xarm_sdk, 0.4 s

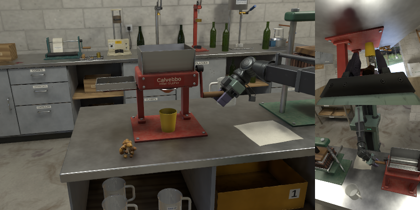R 642 347 128, 0 68 -73, -100 0 0, 40. Base. Camera -433 770 515, 93 -14 -34, -15 -99 -3
arm.set_servo_cartesian([642.5, 346.9, 128.1, 179.8, 43.0, -90.3])
arm.set_gripper_position(360)
base.move(0.0, 0.0, 0.0)

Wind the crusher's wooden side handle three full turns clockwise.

arm.set_servo_cartesian([642.6, 346.7, 127.8, 179.8, 42.9, -90.3])
arm.set_gripper_position(637)
base.move(0.0, -0.1, 0.0)
